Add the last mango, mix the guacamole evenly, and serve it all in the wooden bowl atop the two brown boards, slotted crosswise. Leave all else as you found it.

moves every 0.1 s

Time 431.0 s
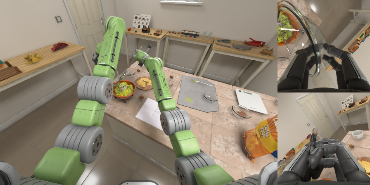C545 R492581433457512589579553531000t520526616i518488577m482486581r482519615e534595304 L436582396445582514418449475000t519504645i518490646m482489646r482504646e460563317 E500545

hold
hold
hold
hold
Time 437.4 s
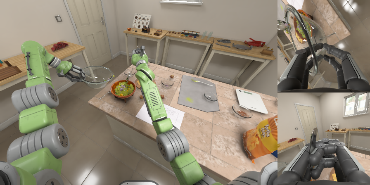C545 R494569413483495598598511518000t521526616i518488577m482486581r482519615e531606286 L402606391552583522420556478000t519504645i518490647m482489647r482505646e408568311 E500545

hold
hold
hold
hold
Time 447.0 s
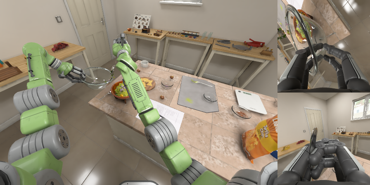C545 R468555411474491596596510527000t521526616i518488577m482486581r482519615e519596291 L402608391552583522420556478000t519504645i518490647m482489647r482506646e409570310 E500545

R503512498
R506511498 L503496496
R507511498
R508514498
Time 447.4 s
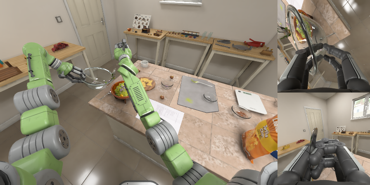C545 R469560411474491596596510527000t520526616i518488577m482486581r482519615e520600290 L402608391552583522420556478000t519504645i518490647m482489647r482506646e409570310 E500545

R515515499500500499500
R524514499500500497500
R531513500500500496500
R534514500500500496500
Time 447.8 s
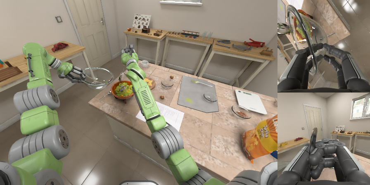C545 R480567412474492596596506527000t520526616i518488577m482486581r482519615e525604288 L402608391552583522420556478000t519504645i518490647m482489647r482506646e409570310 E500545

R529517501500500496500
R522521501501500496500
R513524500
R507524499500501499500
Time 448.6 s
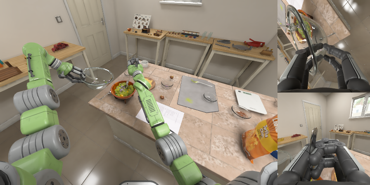C545 R484585414474493596596503526000t520526616i518488577m482486580r482519615e530612284 L402607391552583522420556478000t519504645i518490647m482489647r482506646e408570310 E500545

R485505506500500509500
R486503508499500510500
R491494506499500509500
R496485503500500506500
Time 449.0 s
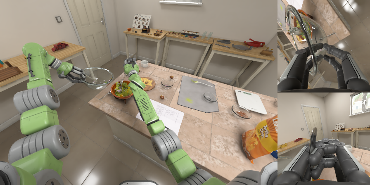C545 R479585417475490596595515526000t520526616i518488577m482486580r482519615e526613288 L402608391552583522420556478000t519504645i518490647m482489647r482506646e409570310 E500545

R500477500
R503472497
R505472491500500499500
R506475486500500497500
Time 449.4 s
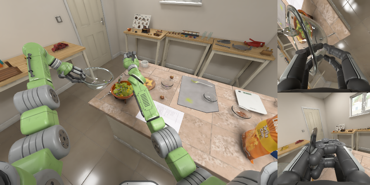C545 R479575416475490596595515526000t521526616i518488577m482486580r482519615e526609289 L402608391552583522420556478000t519504645i518490647m482489647r482506646e409570310 E500545

R506481485500500496500
R505486487500500496500
R504492492
hold
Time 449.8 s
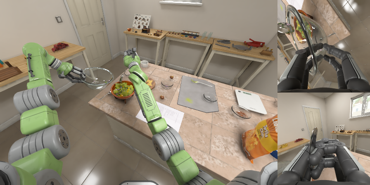C545 R481570412475491596596511526000t520526616i518488577m482486581r482519615e527607287 L402608391552583522420556478000t519504645i518490647m482489647r482506646e408570311 E500545

R502499498
Lt500475484i500545464m500545458
hold
hold
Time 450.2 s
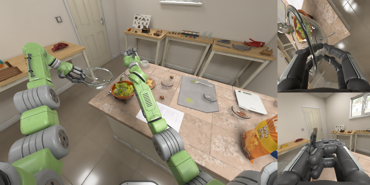C545 R481570412475491596596511526000t520526616i518488577m482486581r482519615e527607287 L402608391552583522420556478000t519504645i518490647m482489647r482506646e409570310 E500545

R502498497
R503497497
hold
Re500495501 Le497499501
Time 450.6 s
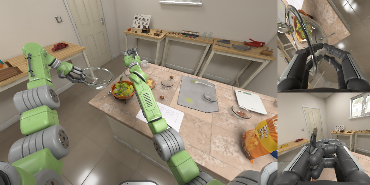C545 R481570412475491596596511526000t521526616i518488577m482486581r482519615e527607287 L402608391552583522420556478000t519504645i518490647m482489647r482506646e408570310 E500545

hold
hold
hold
hold
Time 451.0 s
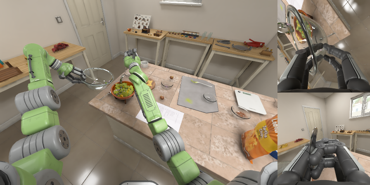C545 R481571412475491596596511526000t520526616i518488577m482486581r482519615e527607287 L402609391552583522420556478000t519504645i518490647m482489647r482506646e408571310 E500545

hold
hold
hold
hold
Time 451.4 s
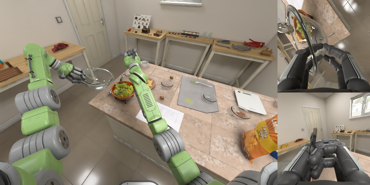C545 R481571412475491596596511526000t520526616i518488577m482486581r482519615e527607286 L402609391552583522420556478000t519504645i518490647m482489647r482506646e408571310 E500545

hold
hold
hold
hold
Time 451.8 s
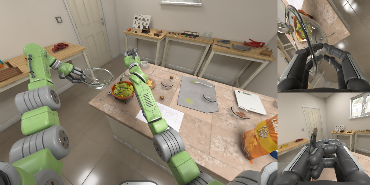C545 R481571412475491596596511526000t521526616i518488577m482486581r482519615e527607287 L402609391552583522420556478000t519504645i518490647m482489647r482506646e408571310 E500545

hold
hold
hold
hold
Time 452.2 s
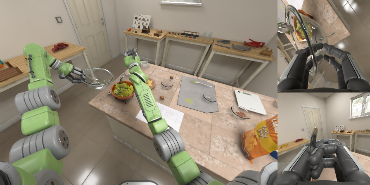C545 R481571412475491596596511526000t520526616i518488577m482486581r482519615e527607287 L402609391552583522420556478000t519504645i518490647m482489647r482506646e408571310 E500545

hold
hold
hold
hold
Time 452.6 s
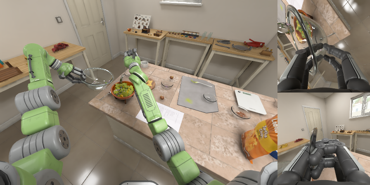C545 R481571412475491596596511526000t520526616i518488577m482486581r482519615e527607287 L402609391552583522420556478000t519504645i518490647m482489647r482506646e408571310 E500545

hold
hold
hold
hold
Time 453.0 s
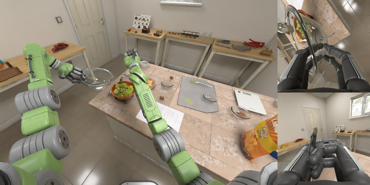C545 R481571412475491596596511526000t521526616i518488577m482486581r482519615e527607287 L402609391552583522420556478000t519504645i518490647m482489647r482506646e408571310 E500545

hold
hold
hold
hold
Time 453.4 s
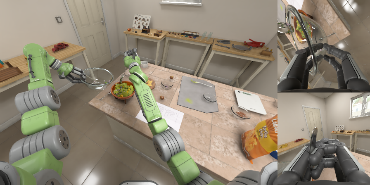C545 R481571412475491596596511526000t520526616i518488577m482486581r482519615e527607287 L402609391552583522420556478000t519504645i518490647m482489647r482506646e408571310 E500545

hold
hold
hold
Lt499475485i500545463
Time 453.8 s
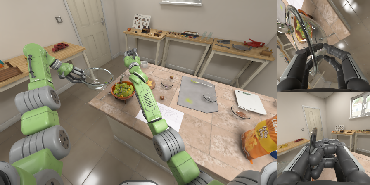C545 R481571412475491596596511526000t520526616i518488577m482486581r482519615e527607287 L402609391552583522420556478000t519504645i518490647m482489647r482506646e408571310 E500545

hold
hold
hold
hold
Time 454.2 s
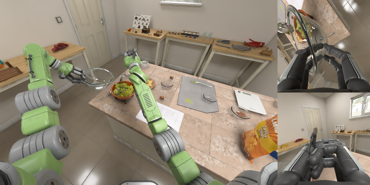C545 R481571412475491596596511526000t521526616i518488577m482486581r482519615e527607287 L402609391552583522420556478000t519504645i518490647m482489647r482506646e408571310 E500545

hold
hold
hold
hold
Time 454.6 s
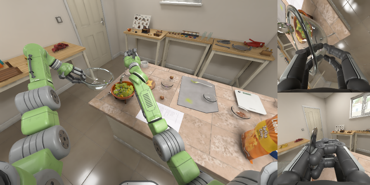C545 R481571412475491596596511526000t520526616i518488577m482486581r482519615e527607287 L402609391552583522420556478000t519504645i518490647m482489647r482506646e408571310 E500545

hold
R498501493
R493504488
R487506482
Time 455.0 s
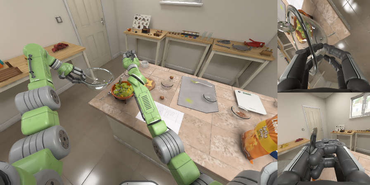C545 R479572409475491596596511526000t520526616i518488577m482486581r482519615e526609285 L402609391552583522420556478000t519504645i518490647m482489647r482506646e408571310 E500545

R484508480
R486512482
R491515487
R496519493
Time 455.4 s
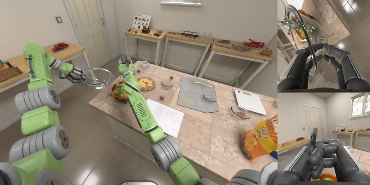C545 R473578403475491596596511526000t521526616i518488577m482486581r482519615e525613281 L402609391552583522420556478000t519504645i518490647m482489647r482506646e409571311 E500545

R499519497
R500521498
R500520497
R501517498
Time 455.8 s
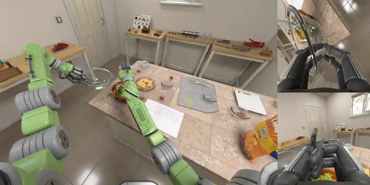C545 R472588403475491596596511526000t520526616i518488577m482486581r482519615e526618279 L402609391552583522420556478000t519504645i518490647m482489647r482506646e409571310 E500545

R504514499500500499500
R510506503500500498500
R514499506501500497500
R516494508501500497500
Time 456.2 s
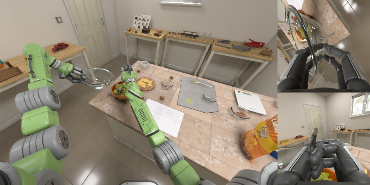C545 R476590405474492596596507526000t521526616i518489577m482486581r482519615e527619279 L402609391552583522420556478000t519504645i518490647m482489647r482506646e409571311 E500545

R515493509500500496500
R514489510500500495500i500496504
R512487510500500495500i500496503
R508483506500500497500m500497505
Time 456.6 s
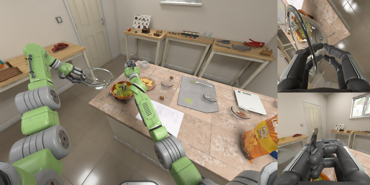C545 R481586410474494596596502526000t521526616i518489577m482486581r482519615e529614282 L402609391552583522420556478000t519504645i518490647m482489647r482506646e409571310 E500545

R504481502500500498500
R501478500i500496502
R500477498
R503474498500500501500
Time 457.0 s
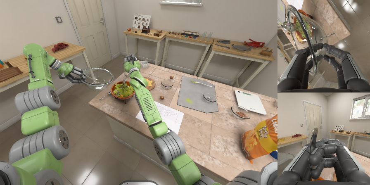C545 R481577411474494596596501526000t520526616i518489577m482486581r482519615e528610284 L402609391552583522420556478000t519504645i518490647m482489647r482506646e409571310 E500545

R507473500500500502500
R508476501500500503500
R507483500
R505489499
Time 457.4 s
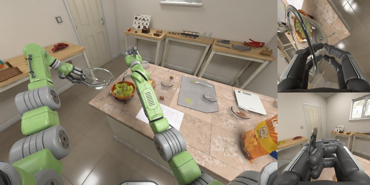C545 R483569412474493596596503526000t521526616i518488577m482486581r482519615e528606287 L402609391552583522420556478000t519504645i518490647m482489647r482506646e408571310 E500545

hold
hold
hold
hold
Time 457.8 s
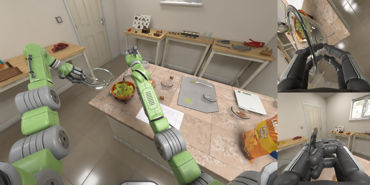C545 R483569412474493596596503526000t521526616i518488577m482486581r482519615e528605287 L402609391552583522420556478000t519504645i518490647m482489647r482506646e408571310 E500545

hold
hold
hold
hold
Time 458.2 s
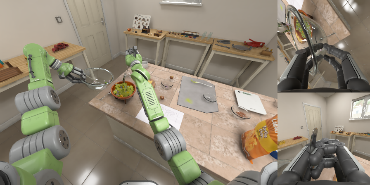C545 R483569412474493596596503526000t520526616i518488577m482486581r482519615e528605287 L402609391552583522420556478000t519504645i518490647m482489647r482506646e408571310 E500545

hold
hold
hold
hold
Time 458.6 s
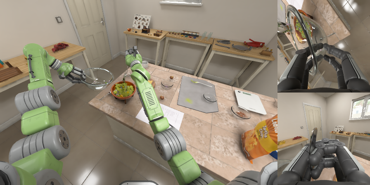C545 R483569412474493596596503526000t521526616i518488577m482486581r482519615e528605287 L402609391552583522420556478000t519504645i518490647m482489647r482506646e408571310 E500545

hold
hold
hold
hold
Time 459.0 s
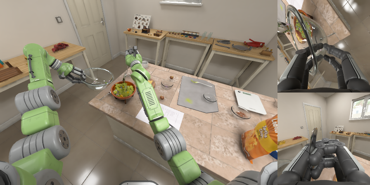C545 R483569412474493596596503526000t521526616i518488577m482486581r482519615e528605287 L402609391552583522420556478000t519504645i518490647m482489647r482506646e408571310 E500545

Li500545462
hold
hold
hold
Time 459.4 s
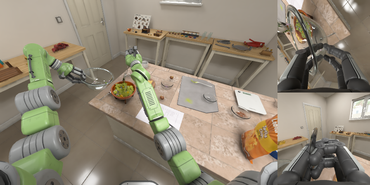C545 R483569412474493596596503526000t520526616i518488577m482486581r482519615e528605287 L402609391552583522420556478000t519504645i518490647m482489647r482506646e408571310 E500545

hold
hold
hold
hold
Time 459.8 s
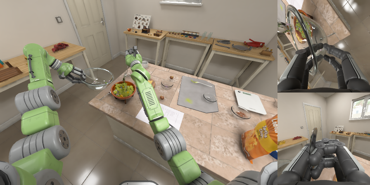C545 R483569412474493596596503526000t521526616i518488577m482486581r482519615e528605287 L402609391552583522420556478000t519504645i518490647m482489647r482506646e408571310 E500545

hold
hold
hold
hold
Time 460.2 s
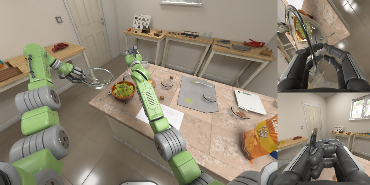C545 R483569412474493596596503526000t521526616i518488577m482486581r482519615e528605287 L402609391552583522420556478000t519504645i518490647m482489647r482506646e408571310 E500545

hold
hold
hold
hold
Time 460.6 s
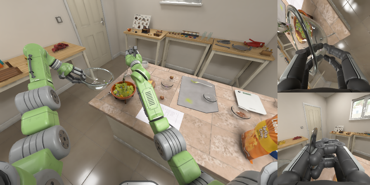C545 R483569412474493596596503526000t520526616i518488577m482486581r482519615e528605287 L402609391552583522420556478000t519504645i518490647m482489647r482506646e408571310 E500545

hold
hold
hold
hold
